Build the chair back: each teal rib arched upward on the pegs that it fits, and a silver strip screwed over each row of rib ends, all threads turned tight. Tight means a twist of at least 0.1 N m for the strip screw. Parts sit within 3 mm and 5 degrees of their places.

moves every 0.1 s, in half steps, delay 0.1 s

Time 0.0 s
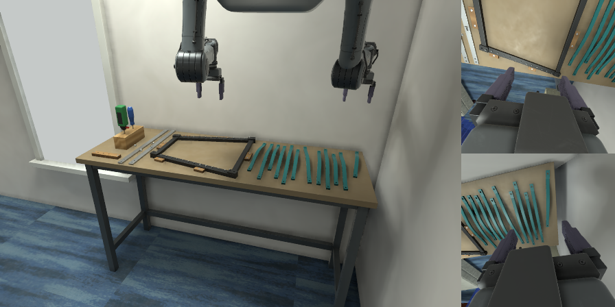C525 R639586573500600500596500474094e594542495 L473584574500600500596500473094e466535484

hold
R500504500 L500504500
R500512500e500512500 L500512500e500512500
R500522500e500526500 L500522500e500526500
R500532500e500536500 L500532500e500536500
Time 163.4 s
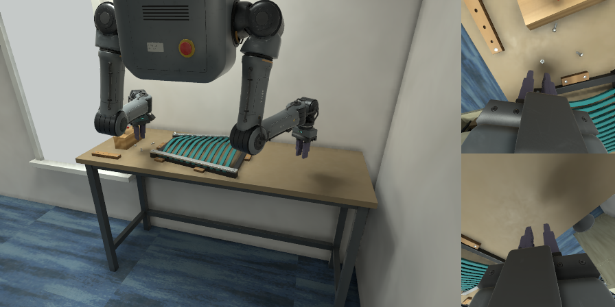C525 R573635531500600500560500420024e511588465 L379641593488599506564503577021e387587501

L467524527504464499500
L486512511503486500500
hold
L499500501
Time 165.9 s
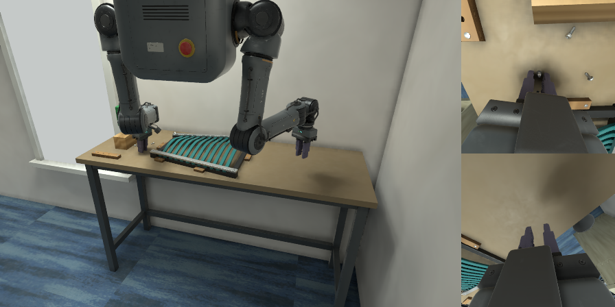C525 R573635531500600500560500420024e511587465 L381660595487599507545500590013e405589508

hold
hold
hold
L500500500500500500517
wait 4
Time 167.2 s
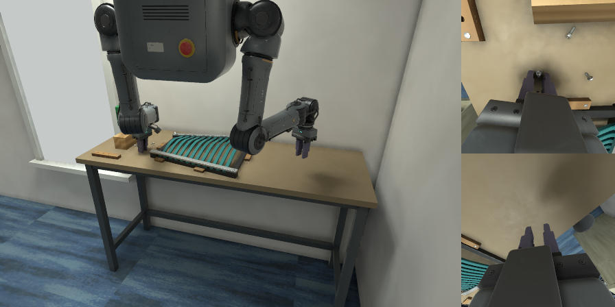C525 R573635531500600500560500420024e511587465 L381659595487599506545500590020e405589508

L487436504499508501500
L479438507497512500500
L465462515499504499500
L458488520499492499500
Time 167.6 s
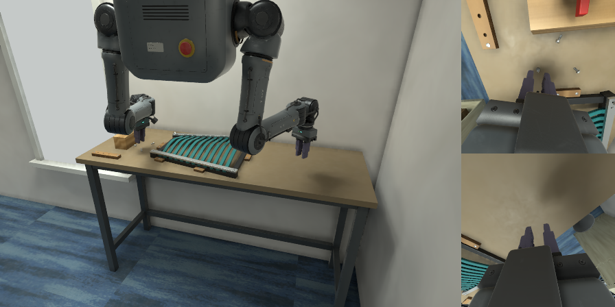C525 R573635531500600500560500420024e511587466 L377646596487599507549501587020e393588507

L476502516500492500500
L494504506500496500500
L503504500
L501502501500498500500
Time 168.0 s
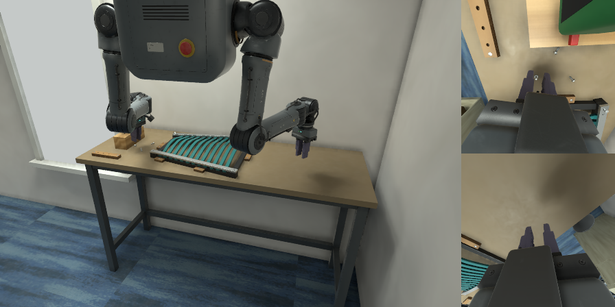C525 R573635531500600500560500420024e511587465 L373646599488599506545501589020e393588511

hold
hold
L513516493500490500500
L528532486503480500500
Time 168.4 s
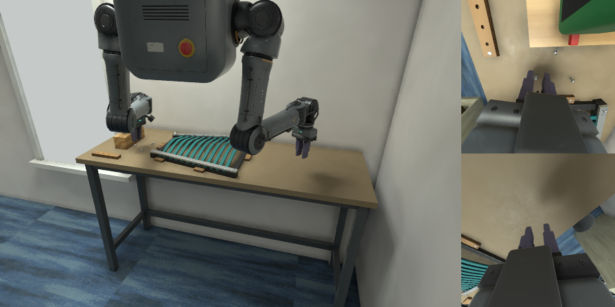C525 R573635531500600500560500420024e511587465 L373646599487599506544501590020e393588511

L535538485503476500500
L531538486500478500500
L518534493500486500500
L508530494
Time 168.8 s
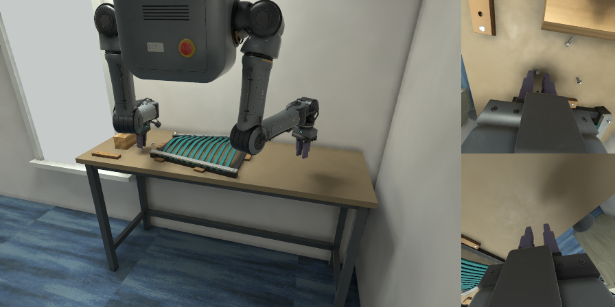C525 R573635531500600500560500420024e511587465 L380655596487599504528500596020e399589511

L504524496
L503516500
L500508500
L500502500
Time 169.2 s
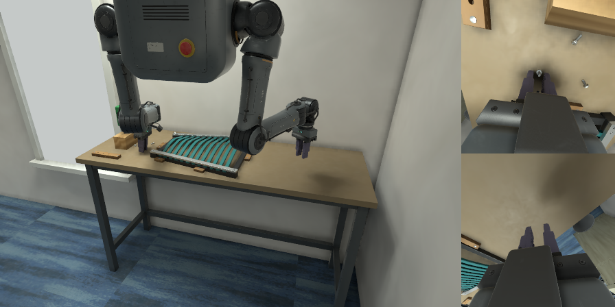C525 R573635531500600500560500420024e511587465 L381660595487599504527500596020e405589511

hold
L500500500500500500480
hold
hold
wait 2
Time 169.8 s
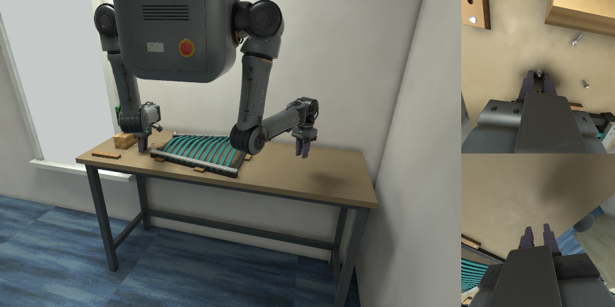C525 R573635531500600500560500420024e511587465 L381660595487599504527500596017e405589511

hold
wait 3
L499500501
hold
hold
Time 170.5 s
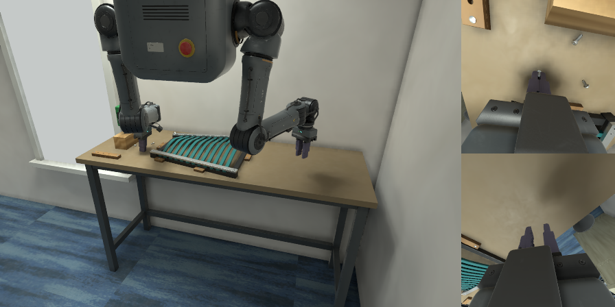C525 R573635531500600500560500420024e511587465 L381660595487599504527500596004e405589511

hold
L500500500500500500517
hold
hold
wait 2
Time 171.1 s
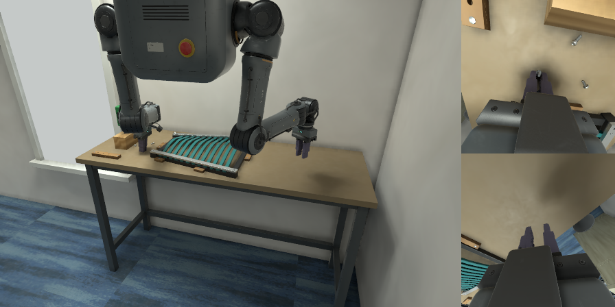C525 R573635531500600500560500420024e511587465 L381660595487599504527500596017e405589511

hold
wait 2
L499474501
L497448503500502500500
L489436503499510501500
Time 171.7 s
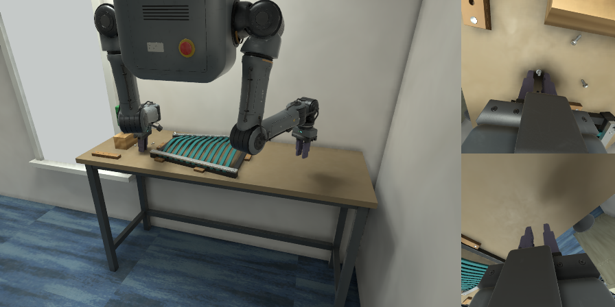C525 R573635531500600500560500420024e511587465 L381657595487599504527499596021e403589511

L479438504496514501500
L463460508497504500500
L455488511501490499500
L473502507501488499500
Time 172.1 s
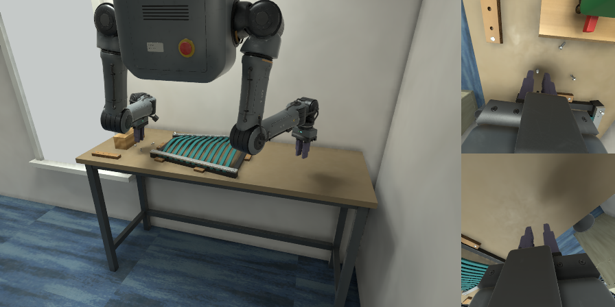C525 R573635531500600500560500420024e511587466 L376645597486599504533501594021e389588511

L494506503500494500500
hold
hold
hold
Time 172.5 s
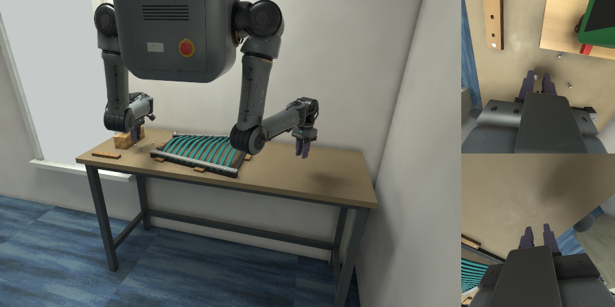C525 R573635531500600500560500420024e511587465 L372646598486599504527500596021e391588513

L514516497500488500500
L530532493500474500500
L537538492500472500500
L533538493500474500500
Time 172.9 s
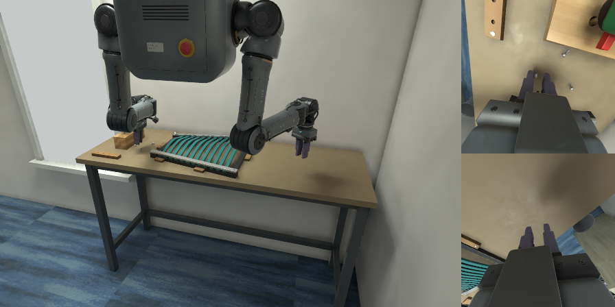C525 R573635531500600500560500420024e511587465 L376650597486599502515500599021e393588513

L521534496500482500500
L514532497500492500500
L507526499
L501518499
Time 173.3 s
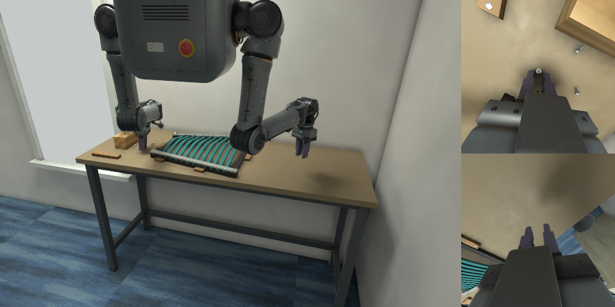C525 R573635531500600500560500420024e511587465 L381658596486599500504500600021e401589515

L499510501
L499502501
hold
hold
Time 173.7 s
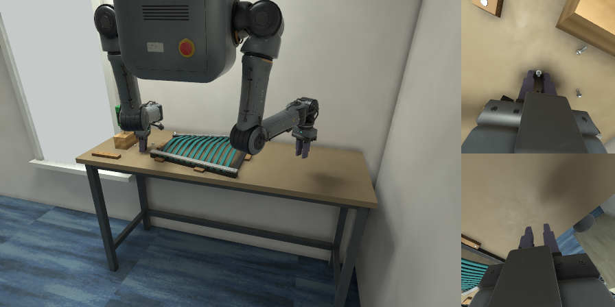C525 R573635531500600500560500420024e511587465 L381660596486599500504500600021e404589515

L500500500500500500479
hold
hold
hold
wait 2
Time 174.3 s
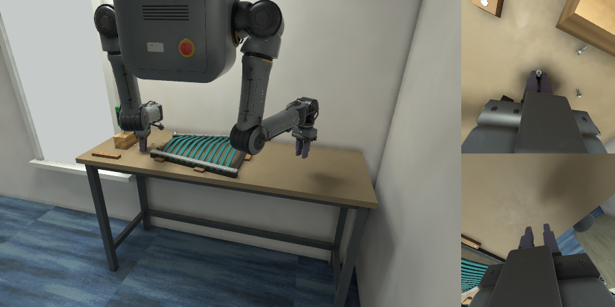C525 R573635531500600500560500420024e511587465 L381660596486599500504500600004e404589515

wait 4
L500500500500500500518
hold
hold
hold
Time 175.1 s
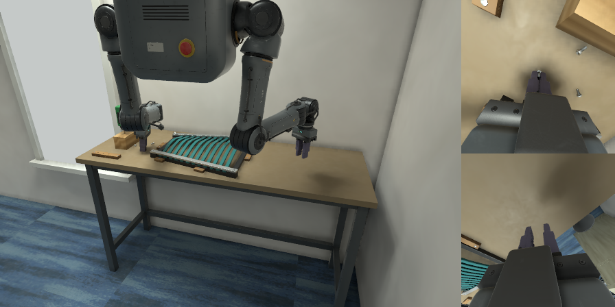C525 R573635531500600500560500420024e511587465 L381660596486599500504500600013e404589515

hold
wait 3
L497490503
L494480506
L494484508
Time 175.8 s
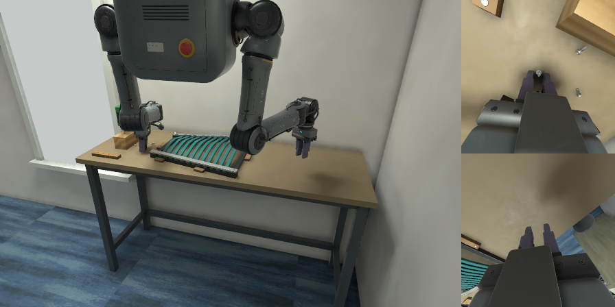C525 R573635531500600500560500420024e511587465 L381659596486599500504500600021e403589516

L497496511
L501500513
L501500513
L500500511
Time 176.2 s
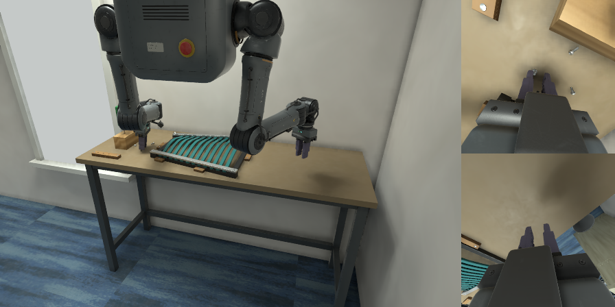C525 R573635531500600500560500420024e511587465 L380657598486599500504500600021e401589518

L501500510
L501500510
L500500508
hold
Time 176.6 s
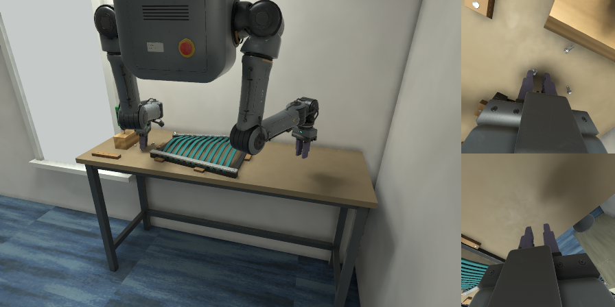C525 R573635531500600500560500420024e511587465 L380657601486599500504500600021e402588520

hold
L500500500
hold
hold
L500504500
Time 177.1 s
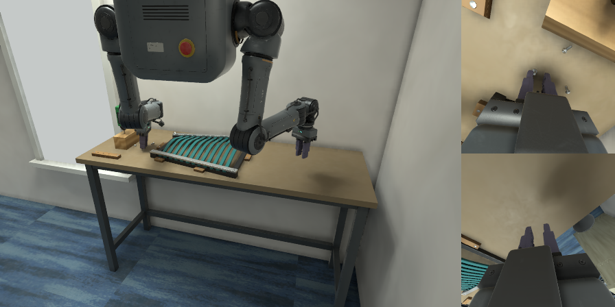C525 R573635531500600500560500420024e511587465 L380657601486599500504500600021e402588521

L500506500
hold
hold
L500498503
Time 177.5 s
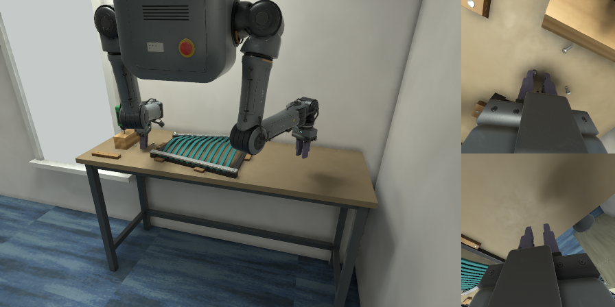C525 R573635531500600500560500420024e511587465 L380658602486599501504500600021e403588521

L500496508
L500494511
L500494511
L501496510
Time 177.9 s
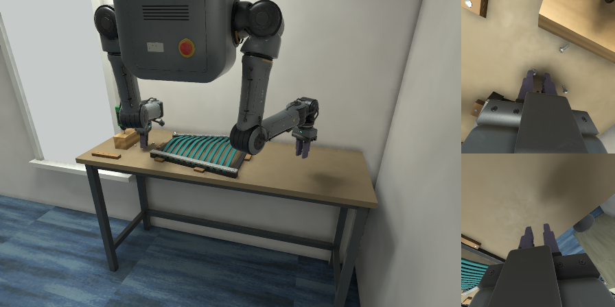C525 R573635531500600500560500420024e511587465 L380657603486599500504500600021e402588522

L501498510
L501500510
L500500508
hold
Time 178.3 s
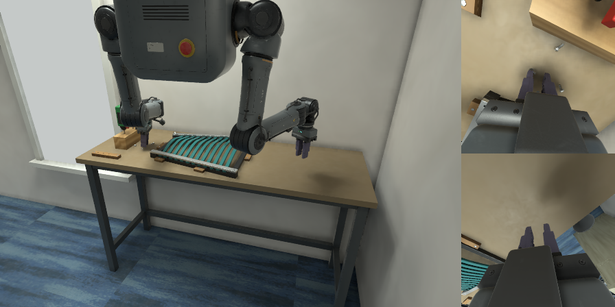C525 R573635531500600500560500420024e511587465 L381656605486599500504500600021e402588524

hold
L500500500
hold
hold
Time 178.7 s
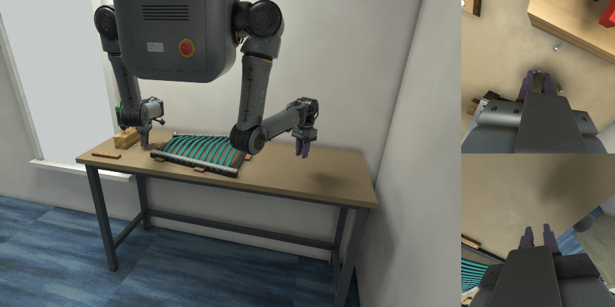C525 R573635531500600500560500420024e511587465 L381656606486599500504500600021e402588525

hold
hold
hold
L499470501501502501500
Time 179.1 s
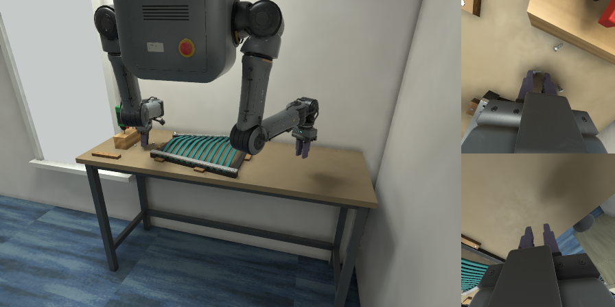C525 R573635531500600500560500420024e511587465 L381656606486599500504500600021e402588525

L499444501504508504500
L494452503511526511500
L496468504516544518500
L499476501514552520500
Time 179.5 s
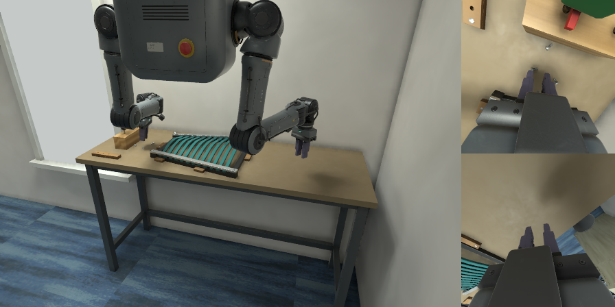C525 R573635531500600500560500420024e511587466 L380647607480598509518495598021e394588521

L493476501513554518500
L489478500513556516500
L489484494508558514500
L492492489503558511500
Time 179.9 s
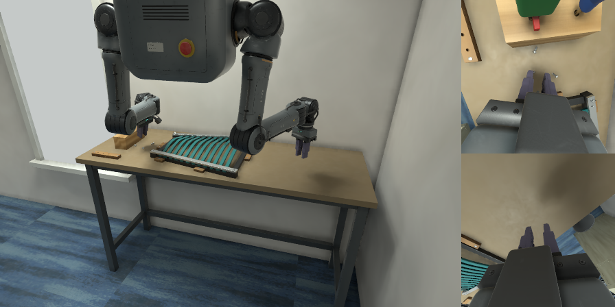C525 R573635531500600500560500420024e511587466 L378642607476593528558491581021e394589507

L489496489497558508500
L490504496492558506500
L494512503486556503500
L503512511482556499500
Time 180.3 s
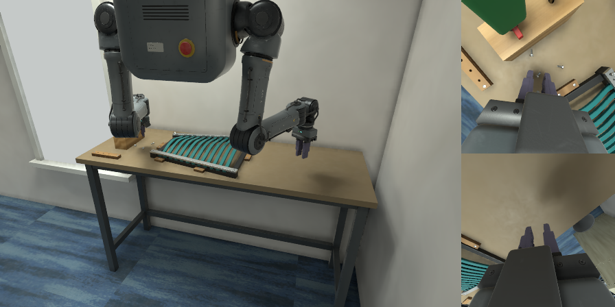C525 R573635531500600500560500420024e511587465 L376642605484593533588498547021e401588498

L508512517477554497500
L513512521473550496500
L511512520472544494500
L507508516482526496500
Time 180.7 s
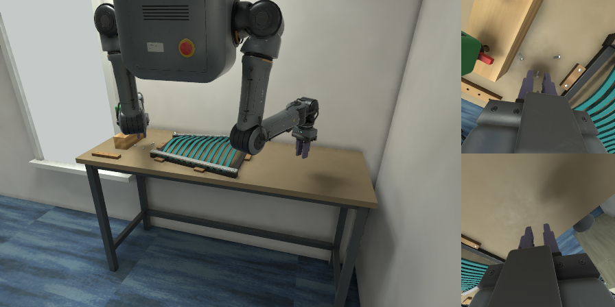C525 R573635531500600500560500420024e511587465 L378645609498598519600501508021e405589509

L504504510
L503502503
L501500501500500500500
hold
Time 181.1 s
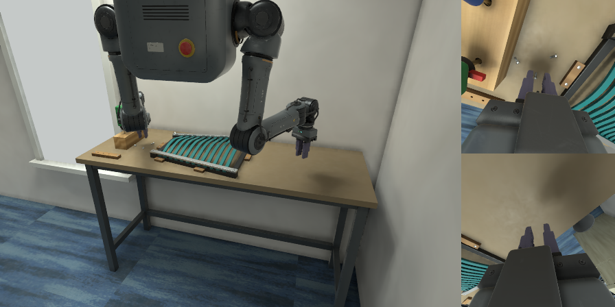C525 R573635531500600500560500420024e511587465 L379646610500599514600500501021e404589516

hold
L499524476500494500500
L500548455500490500500
L500552455500492500500
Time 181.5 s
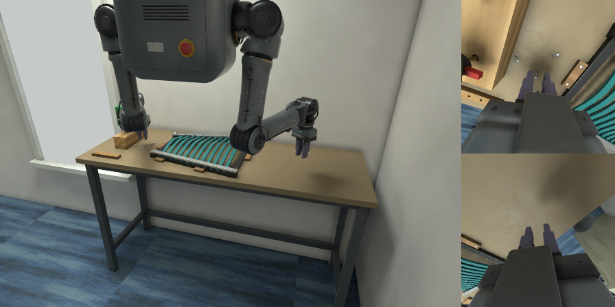C525 R573635532500600500560500420024e511587465 L379650607500599514600500504021e404589514

L501544470501496501500
L500534489501498501500
L500526497
L499512499
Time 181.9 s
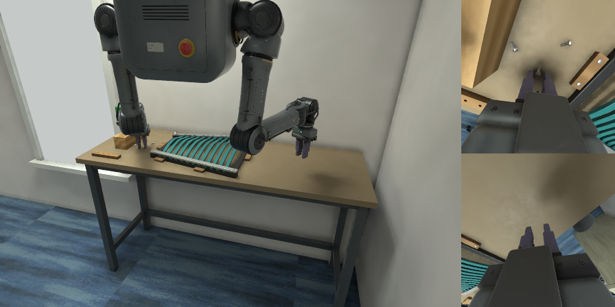C525 R573635531500600500560500420024e511587465 L379659602499599514600500507021e405589508

hold
L500500500
L500500500500500500479
hold
L500500500
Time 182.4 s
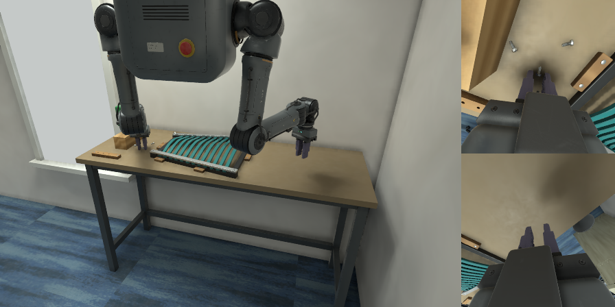C525 R573635531500600500560500420024e511587465 L379660602499599514600500507021e405589508

hold
hold
hold
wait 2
L500462500
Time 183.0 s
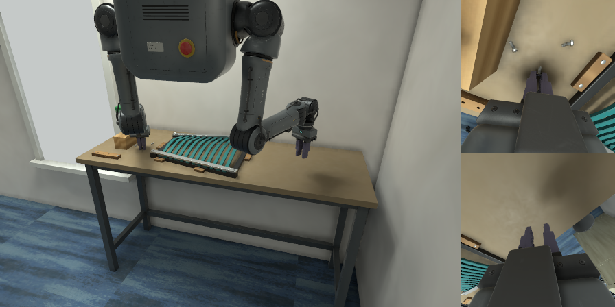C525 R573635531500600500560500420024e511587465 L379660602499599514600500507010e405589508

L506426497
L528424483
L554436466
L575454451
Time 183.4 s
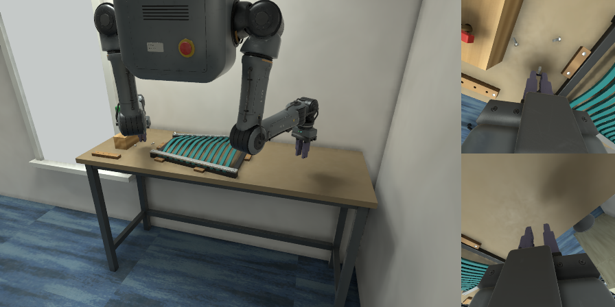C525 R573635531500600500560500420024e511587465 L383646599499599514600500507010e406589505

L586470445
L589478445
L589478445501502499500
L591480446510514499500
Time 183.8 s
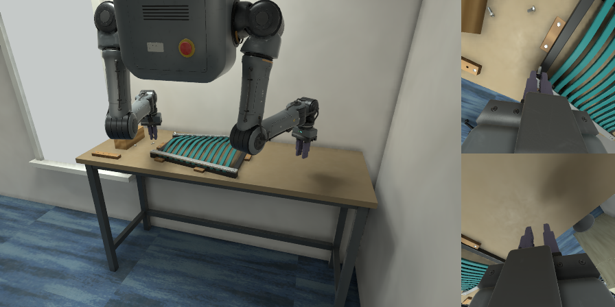C525 R573635531500600500560500420024e511587465 L402638587498599515600501507010e401587490

L593484449518528499500
L595488451530538496500
L596490452537542489500
L596494452538536479500e424456457
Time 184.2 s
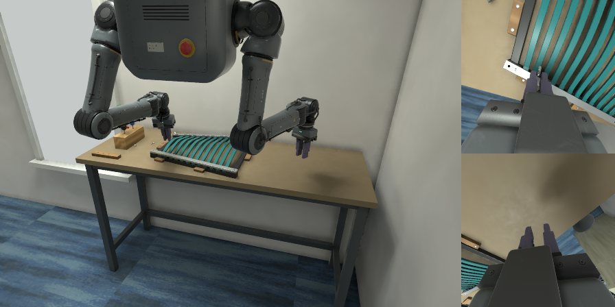C525 R573635531500600500560500420024e511587466 L422635576505595531599500484010e382581479

L592498456535522470500e459460450
L578498462523500458500e500466441
L567500468509478446500e519472442
L557502472497470441500
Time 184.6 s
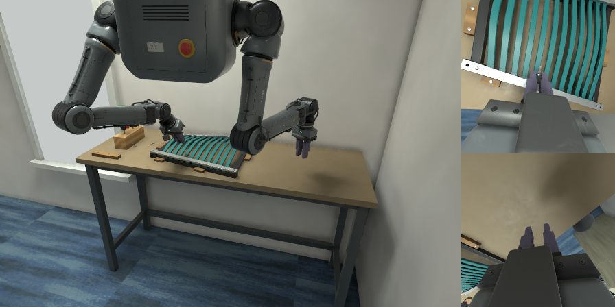C525 R573635531500600500560500420024e511588466 L440634567531582549595479475010e373572468

L551502475490472439500
L547502473482476439500
L547502473475478441500
L544502473469482443500
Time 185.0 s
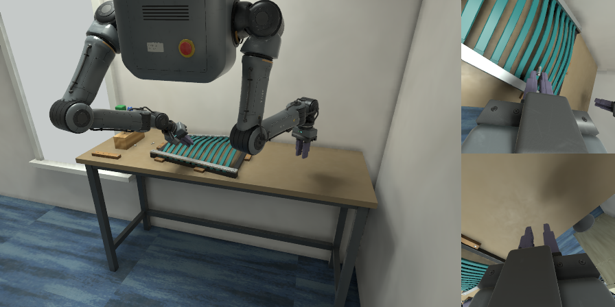C525 R573635531500600500560500420024e511588465 L451635561554567550578438499010e376569461

L542504475463484446500
L538504476459488450500
L538504476453490453500
L538506473446492460500
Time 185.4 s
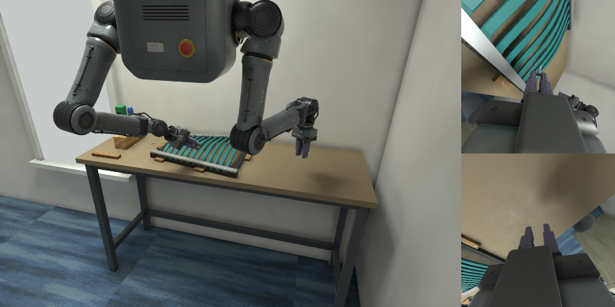C525 R573635531500600500560500420024e511588465 L460635555573555539547417529010e377571464

L537506472443496469500
L537508472441500474500
L537508472436502479500
L537508472435502483500
